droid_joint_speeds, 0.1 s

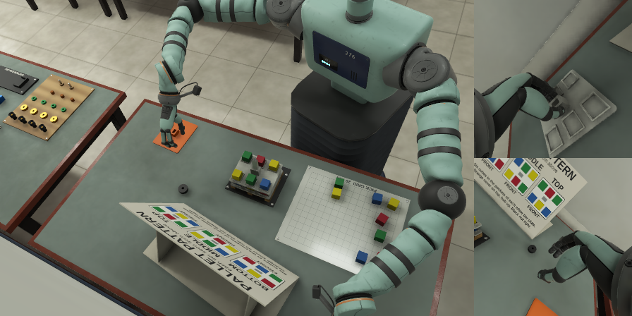R joints 66 77 -54 105 94 -60 46, 560 -249 149, -5 14 -99, 94 33 0, 38, tips 12 13 105, 18 64 105, 3 64 105. L joints 68 55 -62 51 74 -54 57, 688 433 25, 0 0 -100, -93 -37 0, 17, tips 13 -25 104, 17 -54 105, 4 -55 105. Torso joints 205. Base. Camera 826 419 1008, -32 -46 -83, -71 69 -11

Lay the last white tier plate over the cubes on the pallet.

[0.00, 0.00, 0.00, 0.00, 0.00, 0.00, 0.00, 0.52, 0.000, 0.000, 0.000, 0.000, 0.000, 0.000, 0.000, 0.000, 0.000, 0.00, 0.00, 0.00, 0.00, 0.00, 0.00, 0.00, 1.00, 0.021, -0.125, -0.103, -0.010, 0.093, -0.063, 0.000, 0.060, -0.032, 0.000, 0.000, 0.000, 0.00]
